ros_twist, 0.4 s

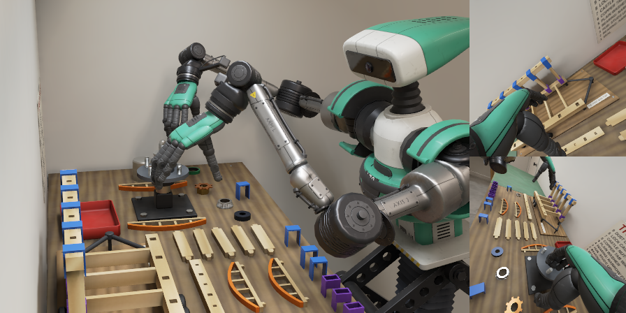R 483 -370 1040, -12 11 -99, 60 80 1, 62, tips 15 8 125, 21 85 125, 4 84 126, -12 84 122, -28 86 109. L 583 110 1094, 0 0 -100, -100 0 0, 96, tips 15 12 123, 21 -106 124, 4 -106 125, -13 -107 122, -28 -104 102. Base. Camera 819 1328 1541, -25 -92 -31, -97 25 2

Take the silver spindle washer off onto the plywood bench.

right_twist: {linear: {x: 0.141, y: 0.103, z: 0.051}, angular: {x: -0.16, y: -0.18, z: -0.09}}
right_gripper: {position: 0.057}
right_thumb: {thumb_x: 0.000, thumb_y: 0.006, thumb_z: 0.000}
right_index: {index_x: 0.000, index_y: -0.003, index_z: 0.000}
right_middle: {middle_x: 0.000, middle_y: 0.000, middle_z: 0.000}
right_ring: {ring_x: 0.000, ring_y: 0.000, ring_z: 0.000}
right_little: {little_x: 0.000, little_y: 0.000, little_z: 0.000}
left_twist: {linear: {x: 0.000, y: 0.000, z: 0.000}, angular: {x: 0.00, y: 0.00, z: 0.00}}
left_gripper: {position: 0.096}
left_thumb: {thumb_x: 0.000, thumb_y: 0.000, thumb_z: 0.000}
left_index: {index_x: 0.000, index_y: 0.000, index_z: 0.000}
left_middle: {middle_x: 0.000, middle_y: 0.000, middle_z: 0.000}
left_ring: {ring_x: 0.000, ring_y: 0.000, ring_z: 0.000}
left_little: {little_x: 0.000, little_y: 0.000, little_z: 0.000}
cmd_vel: {linear: {x: 0.000, y: 0.000}, angular: {z: 0.000}}
